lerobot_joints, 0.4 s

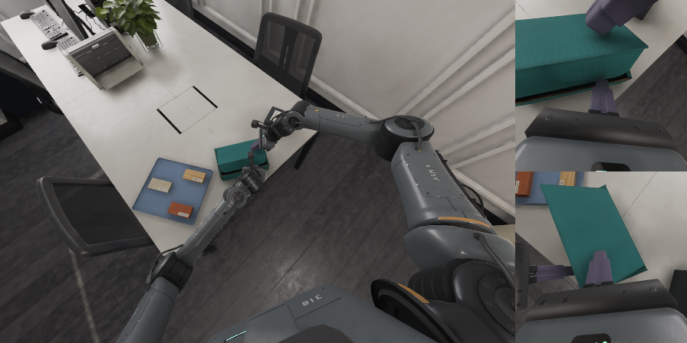R joints 70 39 -94 75 -41 9 -125, 595 -145 148, 20 54 -82, 94 -35 1, 0. L joints 28 4 -63 80 -7 -59 -133, 515 -124 100, 54 -28 -79, -46 -89 0, 0. Torso joints 497. Base. Camera 213 -20 854, 35 -13 -93, -35 -94 0
{"right_j1.pos": 69.8, "right_j2.pos": 38.6, "right_j3.pos": -94.2, "right_j4.pos": 75.4, "right_j5.pos": -40.5, "right_j6.pos": 9.3, "right_j7.pos": -125.0, "right_grip.pos": 0, "left_j1.pos": 28.0, "left_j2.pos": 4.0, "left_j3.pos": -62.5, "left_j4.pos": 79.8, "left_j5.pos": -7.2, "left_j6.pos": -58.5, "left_j7.pos": -133.4, "left_grip.pos": 0, "t1.pos": 496.5, "forward.pos": 0.0, "left.pos": 0.0, "turn_left.pos": 0.0}

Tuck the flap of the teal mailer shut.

{"right_j1.pos": 68.2, "right_j2.pos": 38.2, "right_j3.pos": -94.7, "right_j4.pos": 74.9, "right_j5.pos": -39.3, "right_j6.pos": 8.8, "right_j7.pos": -125.5, "right_grip.pos": 0, "left_j1.pos": 28.3, "left_j2.pos": 4.0, "left_j3.pos": -62.9, "left_j4.pos": 79.5, "left_j5.pos": -6.7, "left_j6.pos": -58.1, "left_j7.pos": -133.4, "left_grip.pos": 0, "t1.pos": 496.4, "forward.pos": -0.1, "left.pos": 0.0, "turn_left.pos": 0.0}
